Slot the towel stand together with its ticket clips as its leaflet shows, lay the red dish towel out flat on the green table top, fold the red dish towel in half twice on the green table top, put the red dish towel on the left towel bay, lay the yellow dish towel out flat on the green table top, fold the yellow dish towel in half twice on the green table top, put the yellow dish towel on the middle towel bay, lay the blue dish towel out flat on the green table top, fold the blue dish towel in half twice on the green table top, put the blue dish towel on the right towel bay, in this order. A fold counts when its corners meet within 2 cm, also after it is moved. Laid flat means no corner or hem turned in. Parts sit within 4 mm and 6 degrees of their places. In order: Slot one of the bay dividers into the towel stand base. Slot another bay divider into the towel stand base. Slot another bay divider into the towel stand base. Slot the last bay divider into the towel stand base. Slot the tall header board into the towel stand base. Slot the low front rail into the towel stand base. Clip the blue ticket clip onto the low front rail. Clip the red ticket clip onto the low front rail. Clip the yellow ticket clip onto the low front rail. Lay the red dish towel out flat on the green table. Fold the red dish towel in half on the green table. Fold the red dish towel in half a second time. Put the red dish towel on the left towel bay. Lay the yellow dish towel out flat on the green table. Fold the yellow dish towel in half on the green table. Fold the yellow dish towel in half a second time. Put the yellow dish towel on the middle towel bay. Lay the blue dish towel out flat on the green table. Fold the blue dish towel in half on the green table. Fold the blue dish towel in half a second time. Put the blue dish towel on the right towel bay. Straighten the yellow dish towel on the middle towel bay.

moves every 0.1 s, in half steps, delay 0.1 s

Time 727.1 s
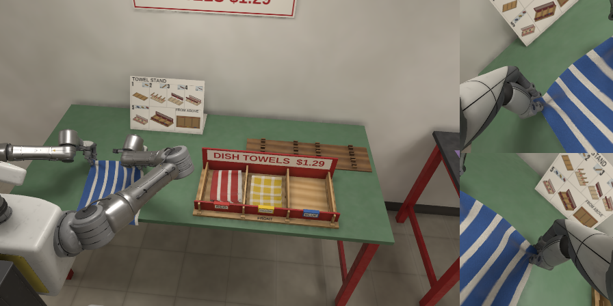C544 R397824555498599486500514599000t517541635i524555636m508553636r489551631e458739477 L337824562498599486480486403000t517460634i525448635m507449635r489453560e257752499

Rt504534484 L499498497502500501500t504468485
R501498498t504534484 Lt504468485
Rt504534484 Lt504468485
Rt504534484 Lt504468485
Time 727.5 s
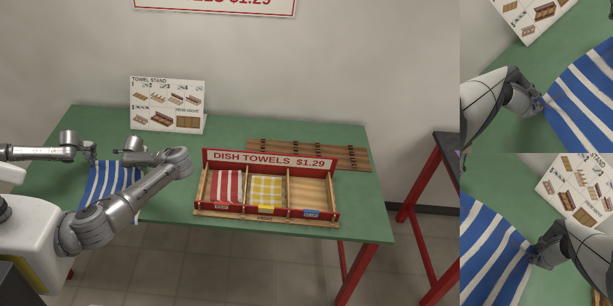C544 R397824555498599486500514599000t517541635i524554636m508553636r489551631e458740477 L337824562498599487480487403000t517460634i525448635m507449635r489453560e257753499

R499498497t504534484 Lt504468485
Rt504534484 Lt504468485
Rt504534484 Lt504468485
Rt504534484 Lt504468485
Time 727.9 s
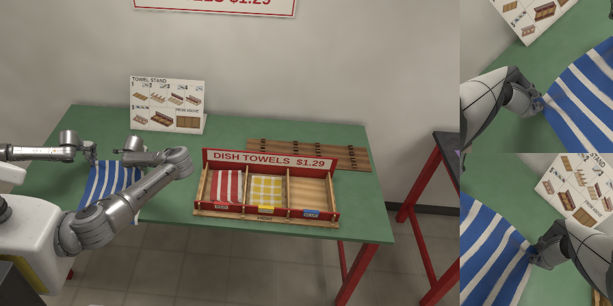C544 R397824555498599486500514599000t517541635i524554636m508553636r489551631e458740477 L337824562498599487480487403000t517460634i525448635m507449635r489453560e257753499

Rt504534484 Lt504468485
Rt504534484 Lt504468485
Rt504534484 Lt504468485
R499498502503500499500t504534484 L500496500503500499500t504468485
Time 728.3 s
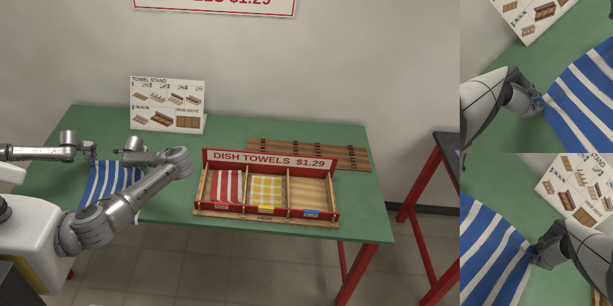C544 R397825555498599486500514599000t517541635i524554636m508553636r489551631e458740477 L337824562498599487480487403000t517460634i525448635m507449635r489453560e257753499

R501496505507500500500t504534484 L501496505508500498500t504468485
R502494513514502499500t504534484 L502494513513500498500t504468485
R503492518520502498500t504534484 L503494518518500497500t504468485
R503494523524500495500t504534484e500518496 L504494521524500495500t504468485
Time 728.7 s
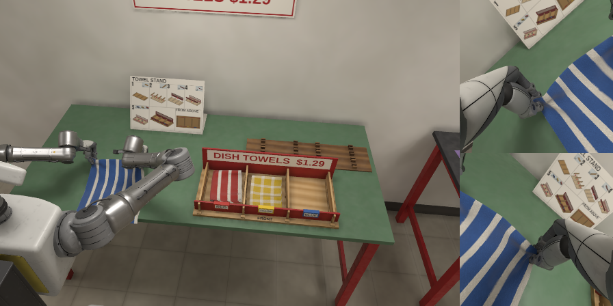C544 R397824557499600492501508600000t517541635i524554636m508553636r489551631e458741476 L337824564499600492480492402000t517460634i525448635m507449635r489453560e256754498

R503494523526500494500t504534484 L505494524527500497500t504468485e501520494
R502494524528500495500t504534484 L502496524528500495500t504468485e502524492
R503496523530500496500t504534484 L502496524528500495500t504468485e501530489
R503500523530500496500t504534484 L501498522530500496500t504468485e502538488
